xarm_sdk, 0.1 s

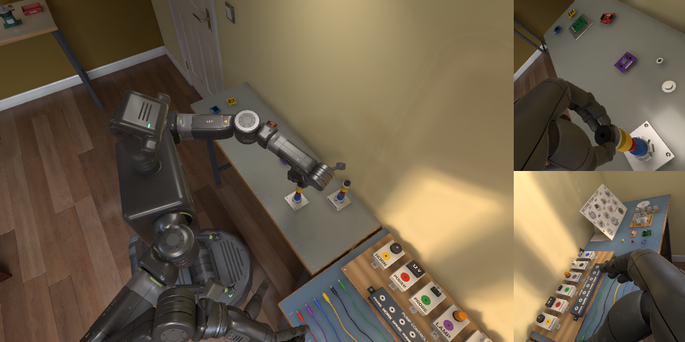R 206 -463 1320, 79 29 -54, 32 -95 -4, 96, tips 15 -12 123, 21 106 124, 4 106 125, -13 107 122, -28 104 102. L 488 -35 1004, 0 -1 -100, 9 -100 0, 18, tips 15 -29 124, 24 -62 126, 7 -63 125, -10 -40 66, -21 -39 59. Base. Camera 126 -534 1962, 19 53 -83, 94 -34 -1
right.set_servo_cartesian([206.3, -463.4, 1320.3, -175.7, -57.5, 14.9])
right.set_gripper_position(850)
right.move_thumb(14.9, -12.0, 123.1)
right.move_index(21.1, 105.6, 124.2)
right.move_middle(3.9, 106.3, 125.3)
right.move_ring(-12.5, 106.7, 121.6)
right.move_little(-28.2, 104.4, 102.2)
left.set_servo_cartesian([487.5, -35.5, 1004.4, 179.7, 0.3, 5.4])
left.set_gripper_position(164)
left.move_thumb(15.4, -29.0, 124.5)
left.move_index(23.6, -61.8, 125.5)
left.move_middle(6.6, -63.1, 125.3)
left.move_ring(-9.9, -40.3, 65.6)
left.move_little(-21.4, -38.8, 59.1)
base.move(0.0, 0.0, 0.0)

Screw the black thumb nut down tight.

right.set_servo_cartesian([206.3, -463.2, 1320.4, -175.6, -57.4, 14.8])
left.set_servo_cartesian([487.6, -35.3, 1004.2, 179.7, 0.3, 5.4])
left.set_gripper_position(11)
left.move_thumb(18.4, -59.0, 112.5)
left.move_index(21.6, -47.8, 119.5)
left.move_middle(5.6, -48.1, 118.3)
left.move_ring(-9.9, -40.3, 63.0)
left.move_little(-20.6, -38.8, 56.4)
base.move(0.1, -0.1, 0.0)
